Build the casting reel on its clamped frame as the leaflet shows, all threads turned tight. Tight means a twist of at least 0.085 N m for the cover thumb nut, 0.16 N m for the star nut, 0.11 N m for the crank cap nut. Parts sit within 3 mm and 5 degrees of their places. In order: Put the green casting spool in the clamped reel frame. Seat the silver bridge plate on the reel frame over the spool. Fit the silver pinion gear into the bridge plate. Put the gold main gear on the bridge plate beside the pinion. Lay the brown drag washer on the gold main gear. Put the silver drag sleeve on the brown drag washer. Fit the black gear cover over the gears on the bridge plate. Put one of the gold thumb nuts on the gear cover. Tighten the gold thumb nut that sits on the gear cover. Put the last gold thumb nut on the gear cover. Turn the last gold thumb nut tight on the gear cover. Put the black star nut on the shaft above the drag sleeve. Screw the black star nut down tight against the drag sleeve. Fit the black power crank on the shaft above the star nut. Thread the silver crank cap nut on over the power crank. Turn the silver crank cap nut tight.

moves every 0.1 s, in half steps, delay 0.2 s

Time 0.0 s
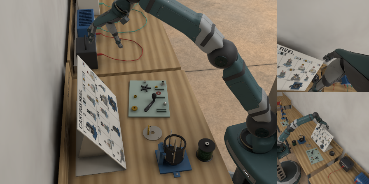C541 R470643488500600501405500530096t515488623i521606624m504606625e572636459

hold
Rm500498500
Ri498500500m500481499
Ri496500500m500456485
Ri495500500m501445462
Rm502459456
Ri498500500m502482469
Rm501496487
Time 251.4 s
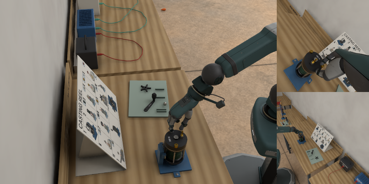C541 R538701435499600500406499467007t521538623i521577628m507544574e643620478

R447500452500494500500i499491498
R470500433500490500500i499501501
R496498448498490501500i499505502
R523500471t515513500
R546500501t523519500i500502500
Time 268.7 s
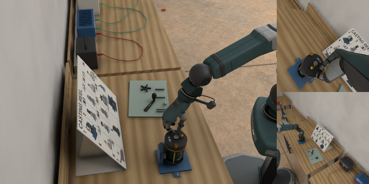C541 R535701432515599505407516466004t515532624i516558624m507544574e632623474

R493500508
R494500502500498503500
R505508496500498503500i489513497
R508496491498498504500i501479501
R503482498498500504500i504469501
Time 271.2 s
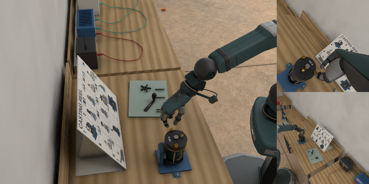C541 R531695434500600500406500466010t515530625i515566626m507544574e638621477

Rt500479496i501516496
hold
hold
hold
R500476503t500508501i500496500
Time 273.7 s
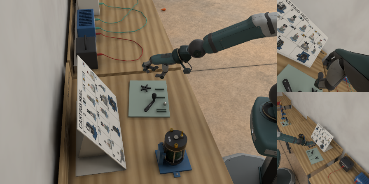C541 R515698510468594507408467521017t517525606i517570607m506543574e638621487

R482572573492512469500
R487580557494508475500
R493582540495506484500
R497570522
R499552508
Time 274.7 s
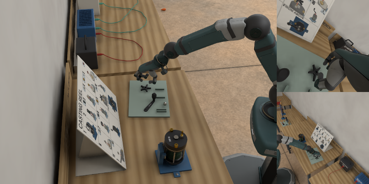C541 R511728532500600500406500535018t517524606i517570608m506544574e612633499

R499514496
R497528492
R495532494498500501500
R498530494
R499524496
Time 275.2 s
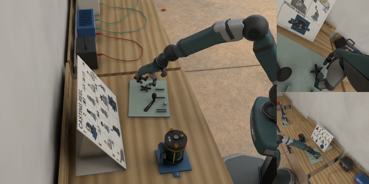C541 R510732531500600500406500534018t517524606i517570608m506544574e611634499

R499518498
R500516500
R500514500
R500508500
hold
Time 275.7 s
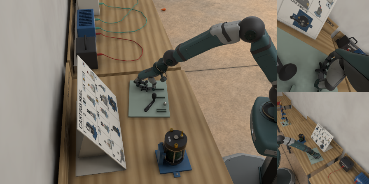C541 R510738530499600499406500535018t517524606i517570608m506544574e608636500

hold
Rt500505500i500495500
hold
Rt501504500i501495500
Ri501495500
Rt500501500i500495500
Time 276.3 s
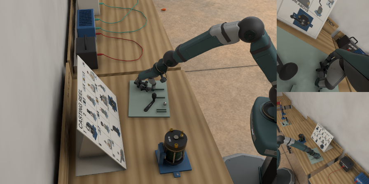C541 R510738530499600499406500535012t517528606i517566608m506544574e608636500

Rt500502500i500495500
Rt500499500i500500499
Rt500502499i500498499m500500498
Rt500503498i500498498m500500497
Rt501504498i501496499m500500497
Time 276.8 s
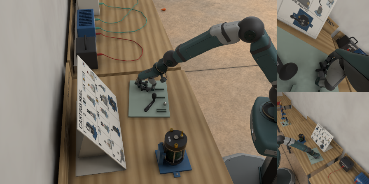C541 R510738530499600499406500535009t517528607i518562607m506544574e608636500

Rt501504499i501495499m500500497
Rt500503499m500500497
Rt500502499i501496499m500500497
Rt499501499i500497499m500500497
Rt500501499
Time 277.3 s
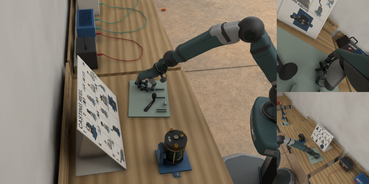C541 R510738530499600499406500535008t518530607i518562608m506544569e608636500

R500492500
R500474500
R501448494500500503500
R505426486502498506500
R511414472504496512500
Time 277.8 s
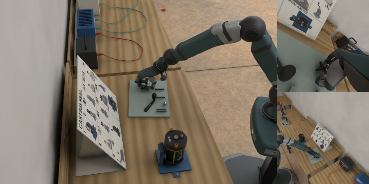C541 R510734530499600499406499535008t518530607i518562608m506544567e609635500

R515410454505494521500
R522414439507490527500
R525424429510488530500
R528434420508486531500
R527442413507484532500
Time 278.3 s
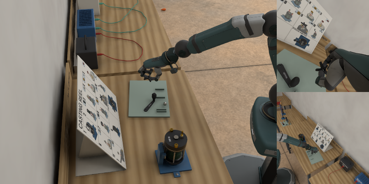C541 R514711519481598504406481528008t518530607i518562608m506544567e625626492

R529450409505482531500t500502499
R530456406503482525500i501496498
R529460401501480522500m500501499
R529464399500480517500t500503498i501495497m500501498
R528470397500478510500m500500497
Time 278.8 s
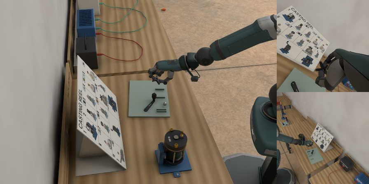C541 R521696496454589505412454512008t518530607i518562608m506544567e645620485

R529472394500478503500m500500497
R529476394499476496500i501495498
R527478393500476490500
R525480392500476483500
R525484392502476476500
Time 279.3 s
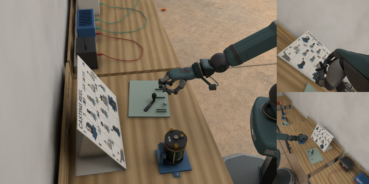C541 R529688469450586495414450494008t518530607i518562608m506544563e658619483

R524488398504476472500
R521492405507478470500
R519496411509480468500
R518502414509482468500
R516506421511484467500
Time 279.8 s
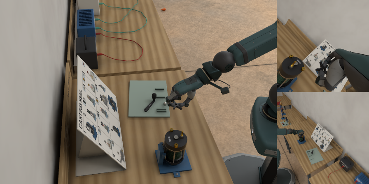C541 R535685443472596491408471474008t518530607i518562608m506544563e658619484

R515512426512484469500
R512522442509488476500
R510532463505492486500
R506528481502496493500
hold
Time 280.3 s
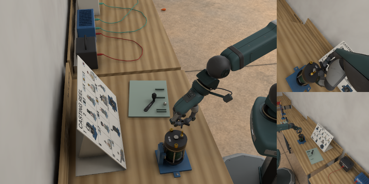C541 R540689426499600498408498460008t518530607i518562608m506544563e645620479

R500504497
hold
hold
hold
R501506502500498503500
R501512502501496504500
